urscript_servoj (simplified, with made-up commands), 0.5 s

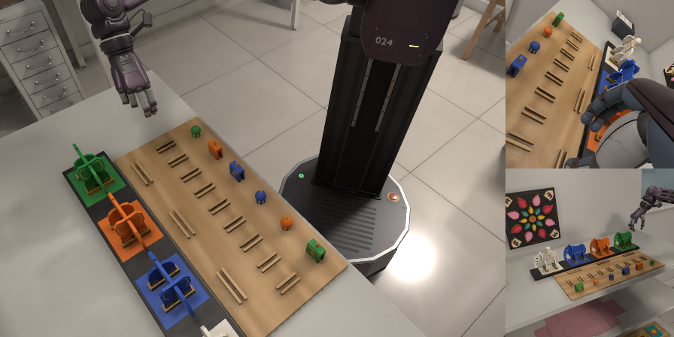R joints 141 95 -135 79 116 -77 -61, 385 -489 972, -1 -1 -100, 71 71 -2, 36, tips 12 15 105, 20 64 105, 5 64 105, -9 34 55, -18 33 50. Torso joints 634. Base. Camera 909 -85 1536, -59 -19 -79, -29 96 -1
servoj([2.4682, 1.6496, -2.3542, 1.3857, 2.0293, -1.3491, -1.0638])
rq_move(141)
set_thumb([0.012, 0.015, 0.105])
set_index([0.020, 0.064, 0.105])
set_middle([0.005, 0.064, 0.105])
set_ring([-0.009, 0.034, 0.055])
set_little([-0.018, 0.033, 0.050])
set_torso([0.634])
set_base([0.000, 0.000, 0.0000])

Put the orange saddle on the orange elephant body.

servoj([2.2209, 1.8523, -2.1146, 1.7639, 1.7543, -1.1126, -0.5178])
rq_move(139)
set_ring([-0.009, 0.034, 0.056])
